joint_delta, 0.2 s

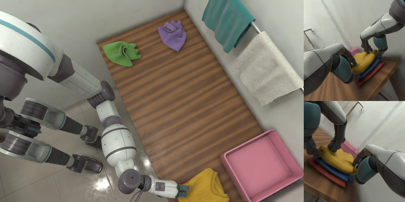R joints 36 36 -34 90 69 -24 -38, 765 -144 77, 46 28 -84, 59 62 52, 30, tips 21 33 154, 30 84 155, 6 83 155. L joints 29 9 -49 101 -45 -71 73, 669 -58 80, 53 5 -84, -81 -24 -53, 30, tips 21 -32 153, 30 -83 154, 6 -83 154. Torso joints 534. Base. Camera 535 -27 1148, -10 31 -94, 95 30 0

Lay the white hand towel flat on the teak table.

R484512511522473492532499t500500500i500498500m500500500 L493491498511504486489494t500492499i500500500m500501499 B500500500
